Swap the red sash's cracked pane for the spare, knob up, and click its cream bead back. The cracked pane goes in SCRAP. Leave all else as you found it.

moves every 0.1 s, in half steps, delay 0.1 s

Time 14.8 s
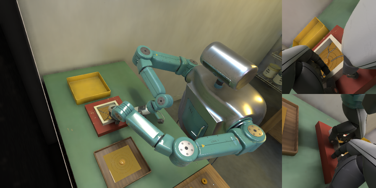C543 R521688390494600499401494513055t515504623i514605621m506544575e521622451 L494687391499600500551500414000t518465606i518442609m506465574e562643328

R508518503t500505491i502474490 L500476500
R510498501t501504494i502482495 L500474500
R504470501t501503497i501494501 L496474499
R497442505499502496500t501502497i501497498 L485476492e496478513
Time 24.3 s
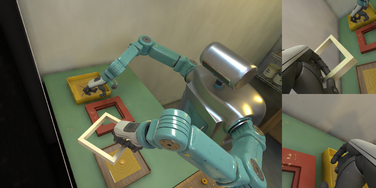C543 R466677417501600499400501495029t516516607i516577608m506543574e523623483 L506620317500600500586500449000t518465606i518442609m506465574e586609296

R553502400500476500500
R553502398498476500500e488490441
R553502398498476500500
R553502400500476500500
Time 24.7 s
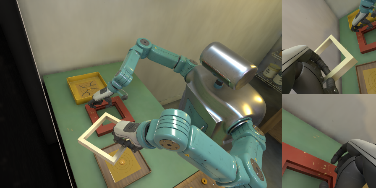C543 R477678396501600499403500478029t516516607i516577608m506543574e521621471 L506620317500600500586500449000t518465606i518442609m506465574e586609296

R551502400500476500500
R551502400500476500500
R553504400500476500500
R553504400500476500500
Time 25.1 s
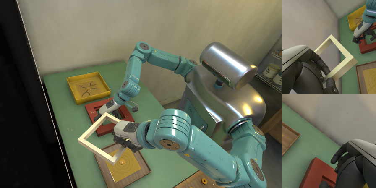C543 R487678378501600499407500463029t516516607i516577608m506543574e520622460 L506620317500600500586500449000t518465606i518442609m506465574e586609296

R553506400500476500500
R551512402498476502500
R551518402498476502500
R548518409500478500500
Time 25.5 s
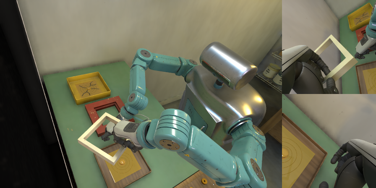C543 R498680357500600500415500448029t516516607i516577608m506543574e522623444 L506620316500600500586500449000t518465606i518442609m506465574e586609296

R543516417500482500500
R534514437498486500500
R522510457498490502500
R511504478500494500500
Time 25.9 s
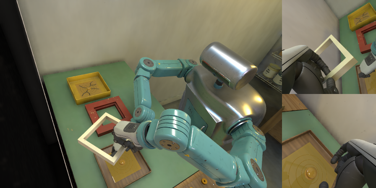C543 R508683339500600500423500436029t516516607i516577608m506543574e527627428 L506620316500600500586500449000t518465606i518442609m506465574e586609296

hold
hold
hold
hold
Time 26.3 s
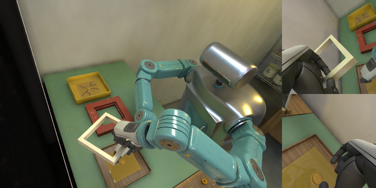C543 R509684338500600500424500435029t516516607i516577608m506543574e527627427 L506620317500600500586500449000t518465606i518442609m506465574e586609296

R498516500t501504499i500497500
R498530500498500502500t501506499i500495500
R498542500
R498542500i501495500
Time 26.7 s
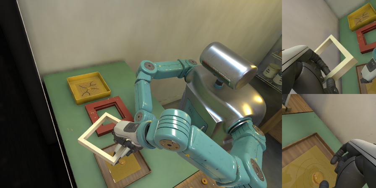C543 R508688338499600499424499435023t516520606i516574608m506543574e527630427 L506620316500600500586500449000t518465606i518442609m506465574e586609296

R500538502t500502500i500495500
R500526500i500495500
Rt500496500i501495500
R500504500i501495500
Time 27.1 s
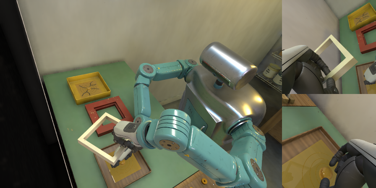C543 R508694338499600499424499435018t517523606i517569608m506543574e527633427 L506620316500600500586500449000t518465606i518442609m506465574e586609296

Ri501495500
Ri500495500
Ri500495500
Rt500501500i500499499
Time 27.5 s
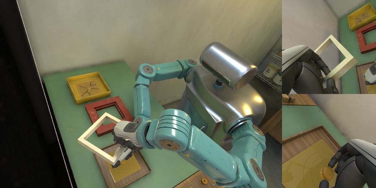C543 R508695338499600499424499435019t517519606i518563608m506543574e527633427 L506620316500600500586500449000t518465606i518442609m506465574e586609296

Rt500505499i501498498m500500498
Rt500509498i501493496m500500497
Rt500511497i501491496m500500497
Rt500508498i501492497m500500497
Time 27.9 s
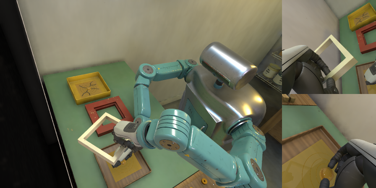C543 R508695338499600499424499435013t517524606i518560607m506544572e527633427 L506620317500600500586500449000t518465606i518442609m506465574e586609296

Rt501508497i502490495m500500497
R500494500i502489495m500500497
R500480500m500500497
R497458506t499506496m500500497
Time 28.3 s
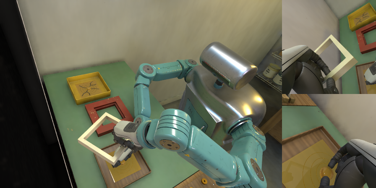C543 R508694338499600499424499435012t518526607i518562608m506544569e527633427 L506620317500600500586500449000t518465606i518442609m506465574e586609296

R495438519
R486440542502500500500m500500497
R478462572
R470484593
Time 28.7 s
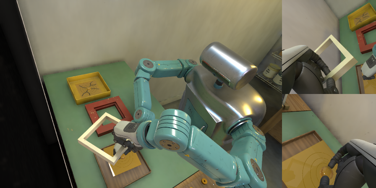C543 R506683344499600500424499435011t518527608i518562609m506544565e524625436 L506620316499600500586501449000t518465606i518442609m506465574e586609296

R467496601502500498500m500501498
R465500602504500497500
R467502599504500499500
R467502599504500499500
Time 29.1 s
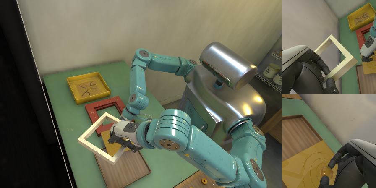C543 R500682362500600501424500435012t518527608i518562609m506544563e520625451 L506620317499600500586500449000t518465606i518442609m506465574e586609296

R467502599
R467500599
R467500601504500499500
R469500597
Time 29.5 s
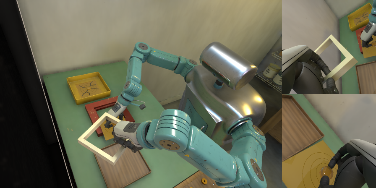C543 R493682383500600502424501435012t518527608i518562609m506545563e520625470 L506620316499600500586500449000t518465606i518442609m506465574e586609296

R470502589
R476502574502500500500
R481502555
R488498534502500500500
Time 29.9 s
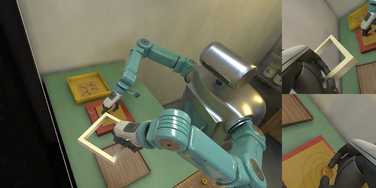C543 R487683402500600504424503435012t518527608i518562609m506545563e524627488 L506620317500600500586500449000t518465606i518442609m506465574e586609296

Rt498505496
R498498502
hold
hold
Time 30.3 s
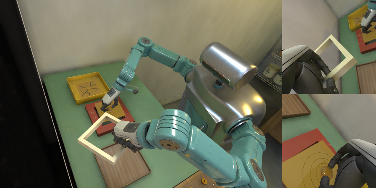C543 R485683405500600505424503435012t517527608i518562609m506545563e525627489 L506620316500600500586500449000t518465606i518442609m506465574e586609296

R502504500498496500500
R502508500498492500500
R502514500498492500500
R500516500
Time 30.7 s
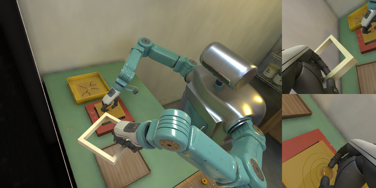C543 R486684405500600504426503433012t517527608i518562609m506545563e525628490 L506620316500600500586500449000t518465606i518442609m506465574e586609296

R500518502
R500516500
R502512498
R499506496
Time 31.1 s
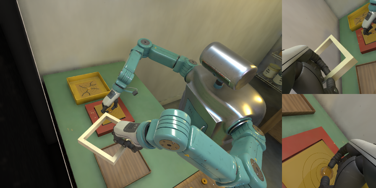C543 R486687405500600503427502431012t517527608i518562609m506545563e525629490 L506620317500600500586500449000t518465606i518442609m506465574e586609296

R499504494
R497504492498500500500
R499508494496500501500
R502510498494500501500t498505496i503487493
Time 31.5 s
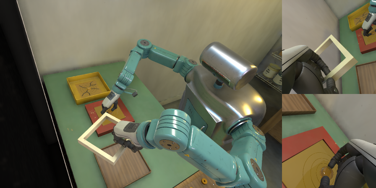C543 R485689404500600502427501431012t517527608i518562609m506545563e525631489 L506620316500600500586500449000t518465606i518442609m506465574e586609296

R502510502494500501500
R500510502494500503500
R500508502494500501500
R502506502496500501500
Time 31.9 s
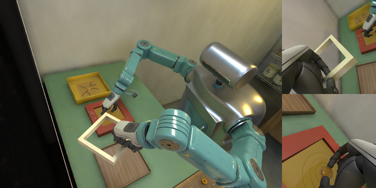C543 R485691404499600499427498432012t517527608i519562609m506545563e525632491 L506620317500600500586500449000t518465606i518442609m506465574e586609296

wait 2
R500502502t498503497i501490495
R500500502t499501499i500496498
R500498502t500499500i500501500
R500494502t500499500 L500500502
